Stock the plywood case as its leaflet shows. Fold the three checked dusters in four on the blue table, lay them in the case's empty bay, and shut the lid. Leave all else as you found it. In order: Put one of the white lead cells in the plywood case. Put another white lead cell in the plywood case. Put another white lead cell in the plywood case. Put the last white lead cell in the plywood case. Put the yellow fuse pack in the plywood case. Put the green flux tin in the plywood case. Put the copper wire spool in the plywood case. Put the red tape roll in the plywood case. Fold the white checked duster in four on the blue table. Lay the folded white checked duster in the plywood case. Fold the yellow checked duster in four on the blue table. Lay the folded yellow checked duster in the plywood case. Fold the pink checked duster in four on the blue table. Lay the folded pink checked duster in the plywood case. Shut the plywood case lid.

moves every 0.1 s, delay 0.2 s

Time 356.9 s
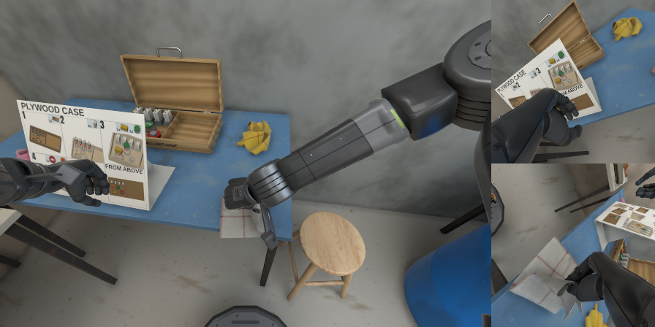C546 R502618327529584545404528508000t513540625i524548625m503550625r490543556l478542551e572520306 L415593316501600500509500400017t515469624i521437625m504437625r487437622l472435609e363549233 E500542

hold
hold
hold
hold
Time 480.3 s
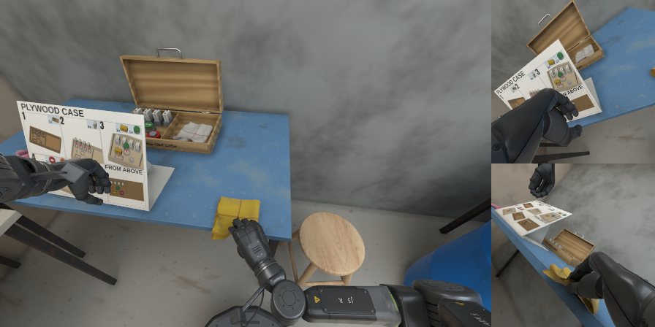C546 R492634314463567565467426558000t515540626i521555627m504555627r487548622l472549609e598613264 L415594317500600500508500400017t515469624i521437625m504438625r487437622l472435609e363550235 E500542

R501494499
R501487497
R502481498500501500500
R504477501e502495507
R507470506499503500500e502493511
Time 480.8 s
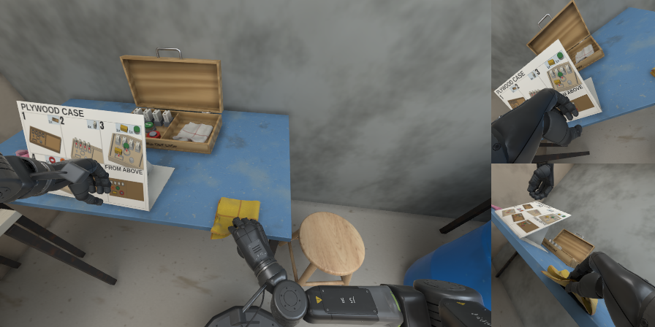C546 R492631313463567564467426558000t515540626i521555627m503555627r487548622l472549609e598613264 L415594317500600500508500400017t515469624i521437625m504438625r487437622l472435609e363550235 E500542

R511464512499505500500e501491513
R515462519499507499500e502490514
R519463525499508499500e503487516
R522468530499508500500e506484516
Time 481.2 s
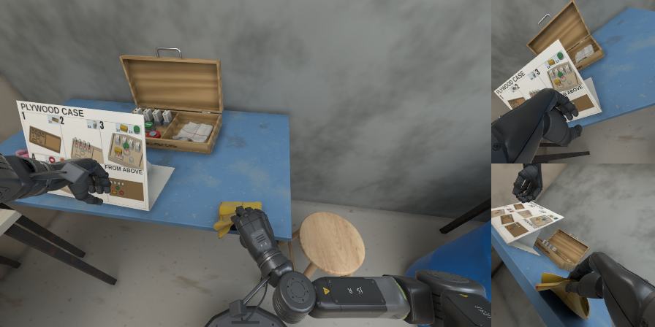C546 R495619316466568566470426560000t515540626i521554627m503555627r487548622l472549609e599611268 L415593317500600500508500400017t515469624i521437625m504438625r487437622l472435609e363550235 E500542

R525471535499508500500e508482516
R526476537499508500500e510481514
R527478539499508500500e509481513
R527479540500509500500e509480512
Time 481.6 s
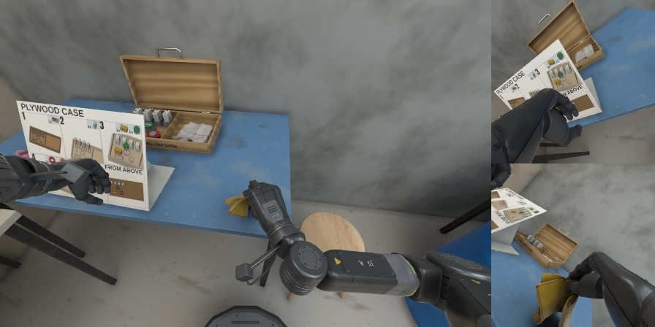C546 R504607328474569568476428564000t515540626i521554627m503556627r487548622l472549609e601604274 L415594317500600500508500400017t515469624i521437625m504438625r487437622l472435609e363550235 E500542

R527479540500509499500
R527479540500508499500
R527479540499508500500
R528479541499508500500
